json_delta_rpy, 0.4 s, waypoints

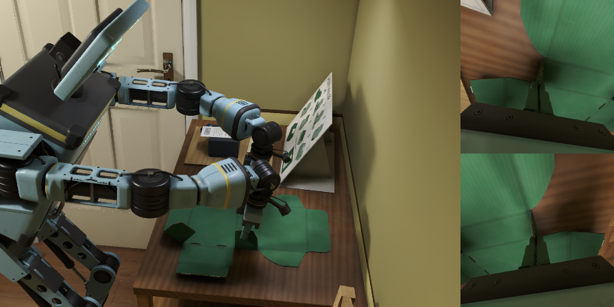R 625 -103 59, -21 0 -98, 2 -100 0, 2. L 621 122 60, -20 0 -98, 2 -100 0, 2. Base. Camera 700 -1239 1041, -9 84 -53, 99 12 2

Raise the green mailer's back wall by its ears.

{"right": {"position": {"x": -25.5, "y": -2.6, "z": 4.8}, "rotation": {"roll": 0.1, "pitch": -23.0, "yaw": -0.3}, "grip": 0.00}, "left": {"position": {"x": -25.7, "y": 0.5, "z": 4.8}, "rotation": {"roll": 0.8, "pitch": -22.8, "yaw": -0.4}, "grip": 0.00}, "base": {"forward": -0.1, "left": 0.2, "turn_left": 0.0}}
